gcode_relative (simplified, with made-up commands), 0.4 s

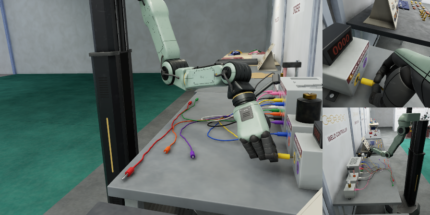R 543 -511 34, 44 6 -89, -15 -98 -14, 0, tips 22 44 129, 25 64 131, 8 53 79, -14 50 71. Base. Camera 410 -1217 364, -23 94 -25, 97 23 -5

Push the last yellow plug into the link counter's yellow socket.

G91 G1 X11.5 Y-1.0 Z-1.6 A0.0 B0.0 C0.0 S0.4
M100 (base) -0.3 0.0 -0.1
